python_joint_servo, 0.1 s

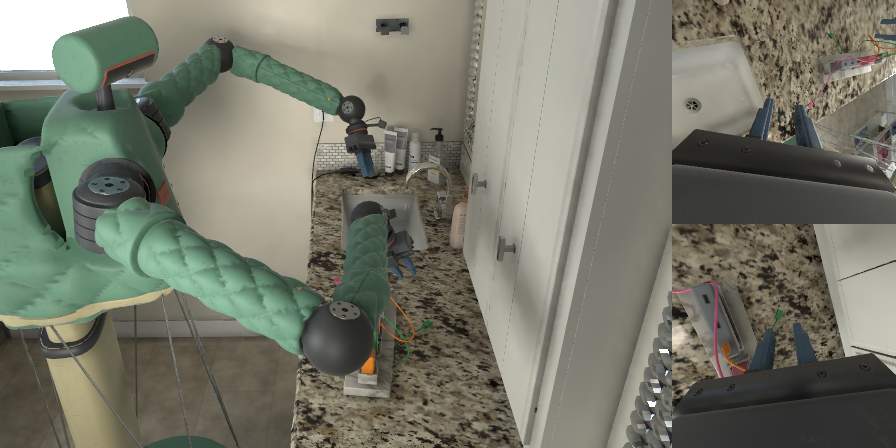R joints 81 46 -94 122 -131 72 9, 729 -104 181, 49 11 -86, 84 -30 44, 26. L joints 110 70 -122 110 -59 49 -13, 723 352 249, 14 -58 -80, -64 -68 37, 30. Torso joints 824. Base. Camera 372 -1354 1074, 12 86 -50, 99 -15 -2
right.servo_j([1.407, 0.799, -1.649, 2.125, -2.280, 1.249, 0.154])
right.gripper.move(0.026)
left.servo_j([1.918, 1.219, -2.129, 1.924, -1.037, 0.847, -0.234])
left.gripper.move(0.030)
torso.move(0.824)
base.move(0.000, 0.000, 0.000)

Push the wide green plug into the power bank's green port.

right.servo_j([1.348, 0.810, -1.595, 2.064, -2.222, 1.191, 0.268])
